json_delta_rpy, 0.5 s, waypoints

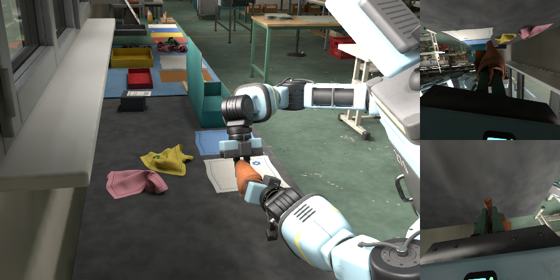R 528 -33 134, -13 38 -92, -94 -33 -1, 10. L 504 34 164, 32 -91 -25, 92 24 31, 8. Base. Camera 553 1015 710, 6 -92 -40, -100 -7 2

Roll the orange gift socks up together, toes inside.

{"right": {"position": {"x": 0.0, "y": 0.1, "z": 0.0}, "rotation": {"roll": 0.0, "pitch": 0.0, "yaw": 0.1}, "grip": 0.05}, "left": {"position": {"x": -2.3, "y": 6.5, "z": 1.7}, "rotation": {"roll": 0.4, "pitch": -1.1, "yaw": 0.1}}, "base": {"forward": 0.1, "left": -0.1, "turn_left": 0.0}}
